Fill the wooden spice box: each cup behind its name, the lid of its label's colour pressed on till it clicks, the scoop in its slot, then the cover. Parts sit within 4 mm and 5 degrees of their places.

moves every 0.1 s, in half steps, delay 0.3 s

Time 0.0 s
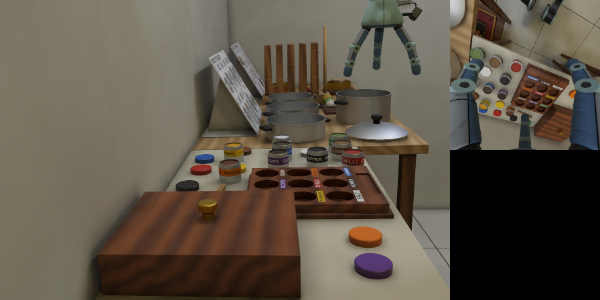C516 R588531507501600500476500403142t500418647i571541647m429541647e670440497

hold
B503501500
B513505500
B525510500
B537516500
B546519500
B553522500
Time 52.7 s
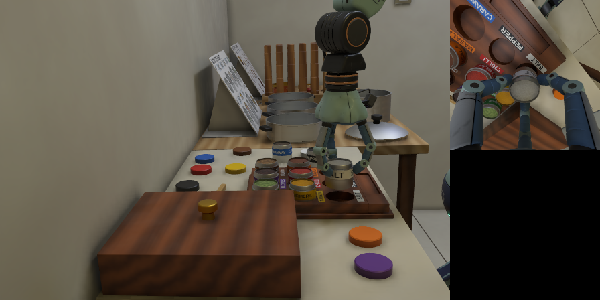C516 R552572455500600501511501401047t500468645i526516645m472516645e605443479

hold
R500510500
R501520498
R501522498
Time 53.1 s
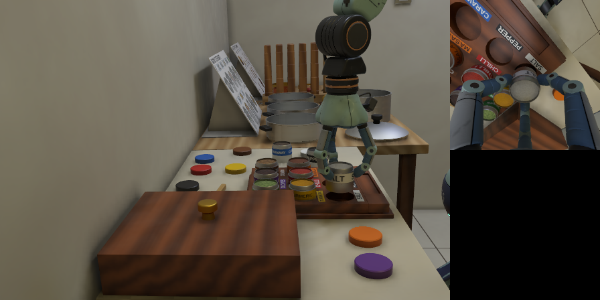C516 R552573455500600500511500401047t500468645i526516645m472516645e604443479

R501520498
R501522498
R500524500t500515495i481490492m520488492
R500518500t500505498i493496498m507496498
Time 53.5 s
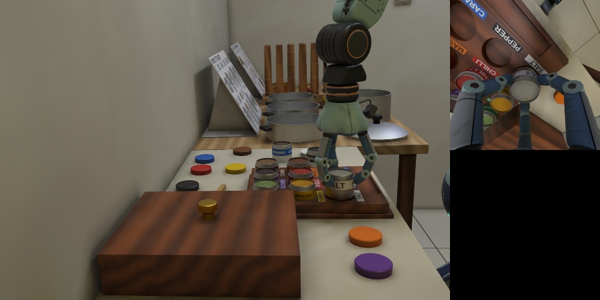C516 R553577455500600500511500401047t500468645i526516645m472516645e601445478

R500508500t500499500i501500500m499500500
R500502500t500497500i503501500m498502500
Rt500497500i503502500m497502500
hold
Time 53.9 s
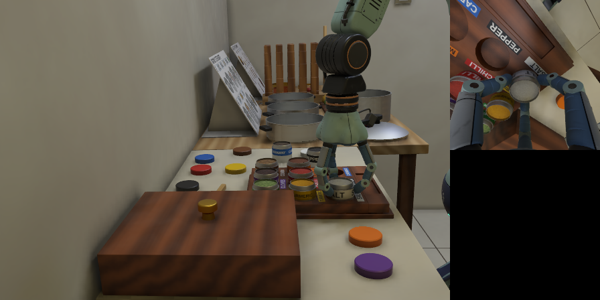C516 R552581455500600500511500401049t500467645i527516646m472516646e598446477

Ri502502500m498501500
Rt500498500i503502500m498501500
Rt500498501i503501501
R500498500t500495501i505502501m496503501
R501486503
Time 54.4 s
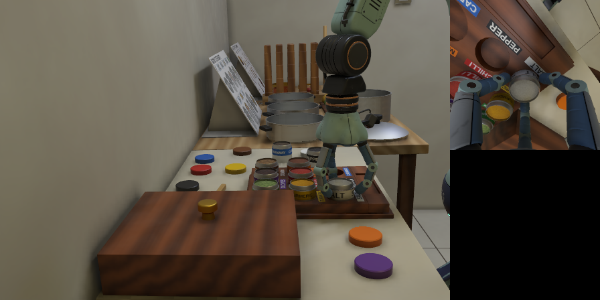C516 R552581455500600500511500401057t500464646i531518646m468518646e598447477

R501470510500502500500m497502500
R502454530
R502448552500502500500t500499500
R503456576
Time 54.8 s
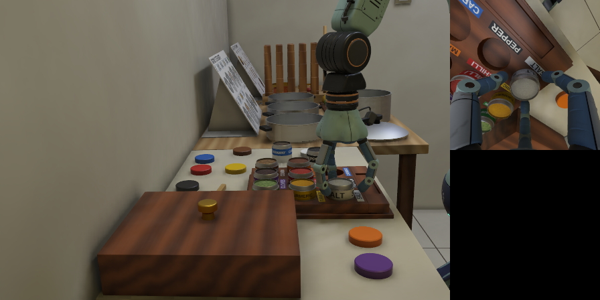C516 R552579455500600500511500401066t500459647i535520647m465521647e599446477

R505468591501504498500
R504480600503504499500
R504488605502504501500
R504494605502504501500
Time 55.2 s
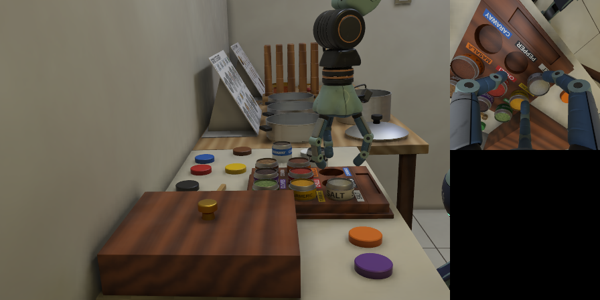C516 R553569468500600499510499400068t500458647i536520647m464521646e608441483

R505500603503504499500
R505502606503504499500
R505504606503504499500
R505508603503504499500
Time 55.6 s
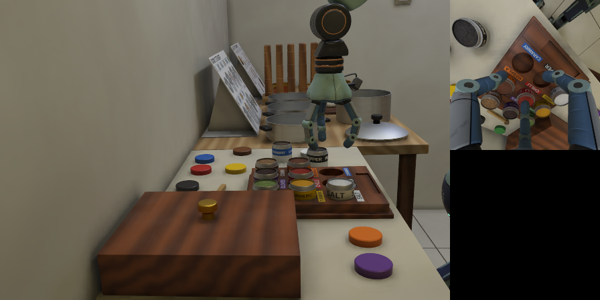C516 R554566490499600499506499400068t500458646i536520647m464521646e614440487

R503514595503504499500
R503522576
R502526552503502499500
R500522526
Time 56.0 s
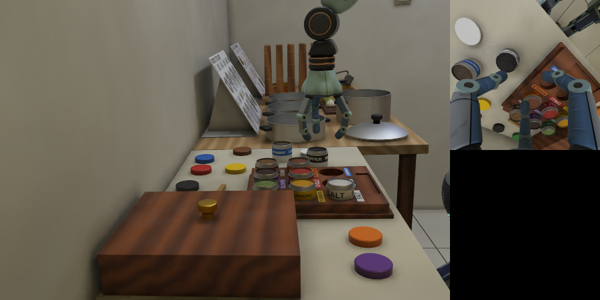C516 R555568513500600499503499400068t500458646i536520647m464521646e612441492

R499514509
R500508500
hold
hold
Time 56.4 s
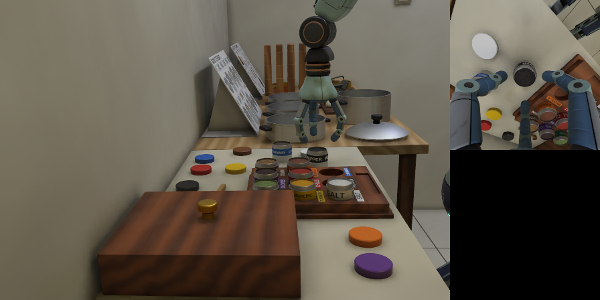C516 R555572522500600499502499400068t500458646i536520647m464521646e607443496

hold
R500514500
R500528500
R500538500
R500542500t500506500i495497500m505497500
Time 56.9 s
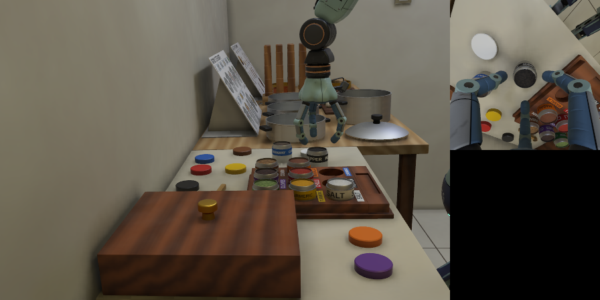C516 R555573522500600500502500400068t500458646i536520647m464521646e606443496

R500534500t500503499i496498499m504498499
R500522500t500515496i481490494m518489495
R500510500t500504500i496498500m504498500
Rt500502502i502501502m498501502
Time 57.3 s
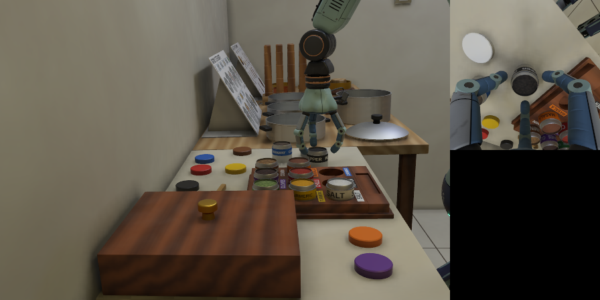C516 R555581522500600500502500400066t500459647i535520647m464521646e600446499

Rt500509498i488493496m513493496
Rt500523491i471483485m530483485
Rt500530485i463479476m537478476
Rt500526488i467481481m533481481
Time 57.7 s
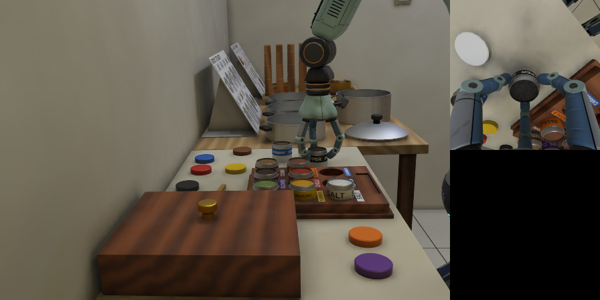C516 R555584522500600500502500400052t500465646i529517646m470517646e598448500

R500496500t500522491i471483485m529483485
R499482497t500520492i473484486m527483486
R501464491i474484487m526484487
R501446469t500519492i475485487m525484487
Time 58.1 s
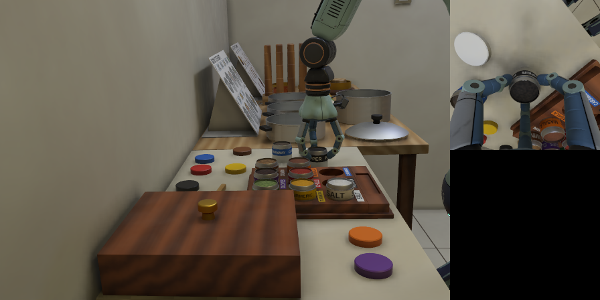C516 R555584522500600500502500400046t500469645i526516645m473516645e598448500

R499438447
R499450421m525485488
R497466401t500520492i474485487m526484487
R497484391
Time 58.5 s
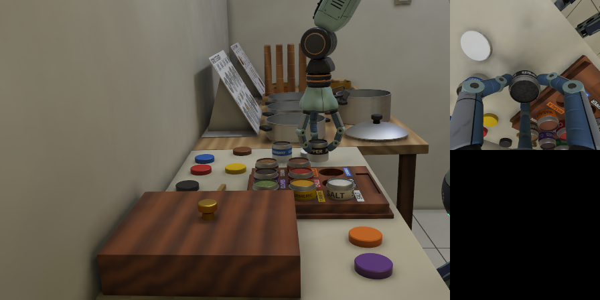C516 R555576519500600500502500400047t500468645i527515645m473516645e604444496

R498496389
R498502389
R499506395
R499512413
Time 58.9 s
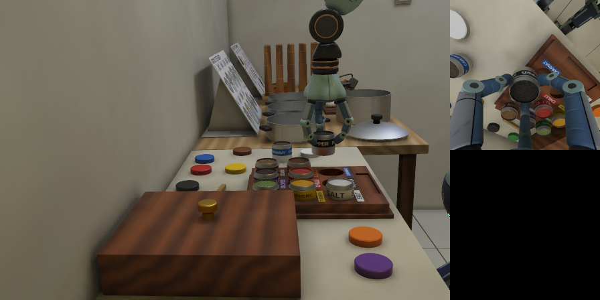C516 R555568502500600501502501400047t500468645i527515645m473516645e612440489

R499518435
R498518466496500500500
R498516489
R500508500
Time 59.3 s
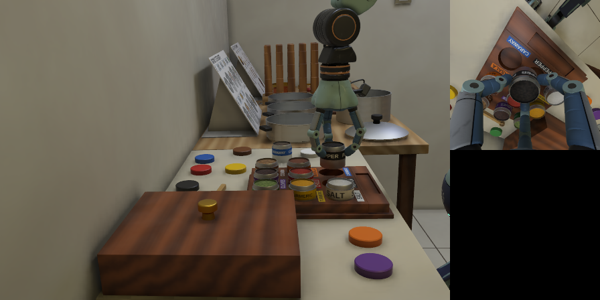C516 R555569477500600502502502400047t500468645i526515645m473516645e611440485

hold
hold
hold
R500510500
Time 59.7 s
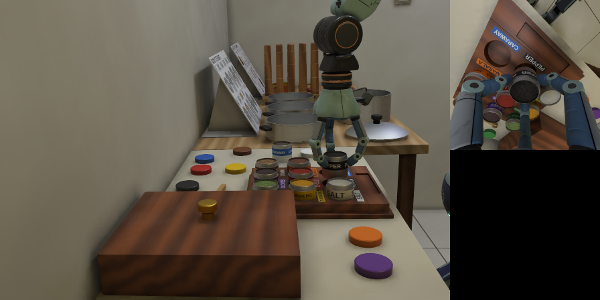C516 R554573473500600500502500400047t500468645i526515645m473516645e608442484

R501520498i474484487
R501524498
R501522498
R501524498
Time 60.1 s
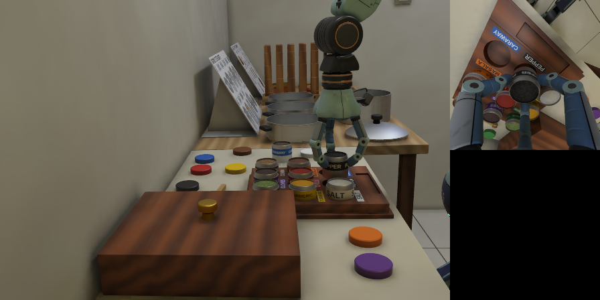C516 R555573473500600500502500400047t500468645i526515645m473516645e607442484

R503524499t500516494i480487491m520487491
R500518500t500505499i493496498m507495498
R500510500t500499500i501501500m499501500
Rt500497500i502502500m498502500
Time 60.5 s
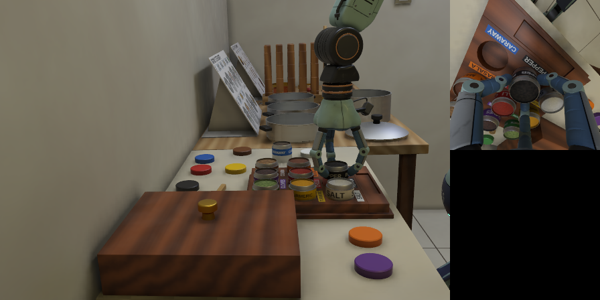C516 R555578473500600500502500400047t500468645i526515645m473516645e603444483

Rt500497500i503502500m497502500
hold
Ri503501500m498501500
Rt500499500i503502500m498501500
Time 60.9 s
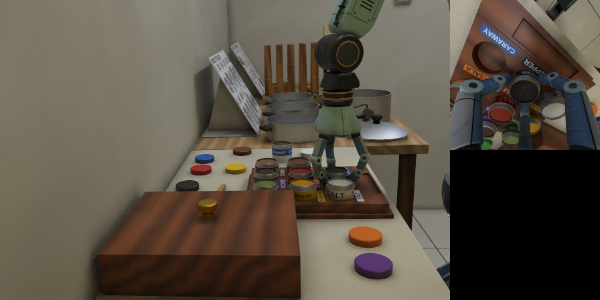C516 R555581472500600500502500400051t500466646i528516646m471516646e601445483

Rt500498501i503502501m498501501
R499498502t500495501i505503501m496503501
R498484503
R498468511t500497500m497502500
R492454531
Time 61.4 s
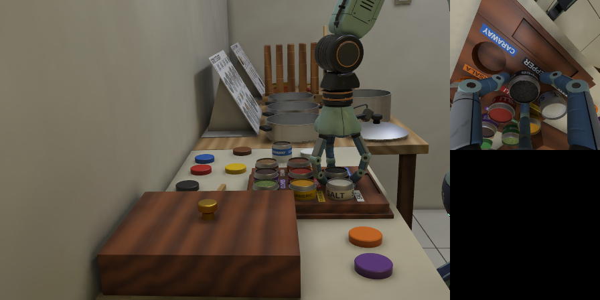C516 R555581472500600500502500400059t500463646i532519646m468518646e601445483

R484448554
R478454579
R475466594
R471480600503500499500
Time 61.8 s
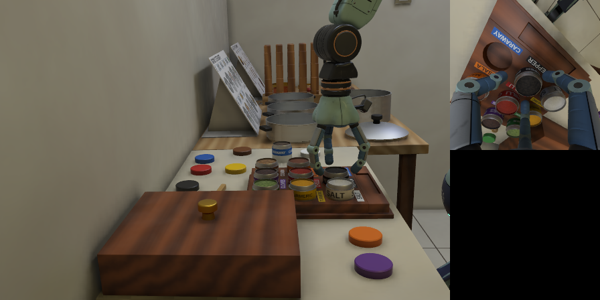C516 R554575476500600500502500400067t500458647i536521647m464521647e606442485

R470490602
R470496605
R470500605
R470504605
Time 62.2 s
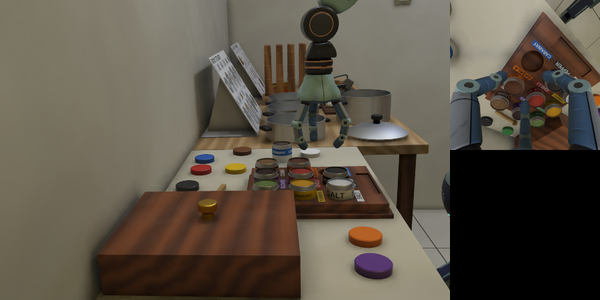C516 R549567492500600499502499400068t500458646i536521647m464521646e609441489

R472506603
R473508601
R473512597
R479522577
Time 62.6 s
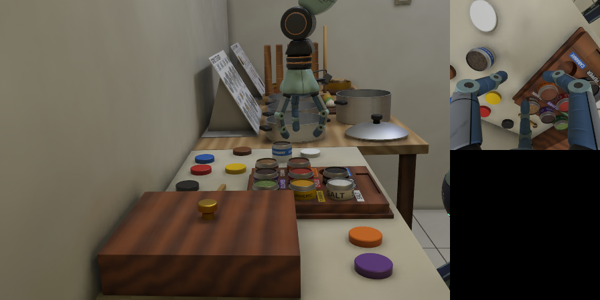C516 R542567518500600499502499400068t500458646i536521647m464521646e603445495

R484526554
R492522528
R496516509
hold
